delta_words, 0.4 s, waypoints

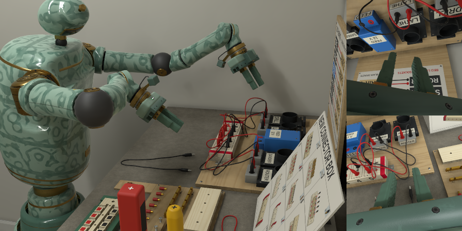R -2 472 1197, 79 57 -22, -26 -1 -97, 28. L 283 433 1476, 48 81 -34, 70 -12 71, 28. Base. Camera 625, -1 34 94, 100 3 0

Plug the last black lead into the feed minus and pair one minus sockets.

R right 0 L left 47 up 60 near 61 tipaway 26 cw 31 tipright 22 B500500500
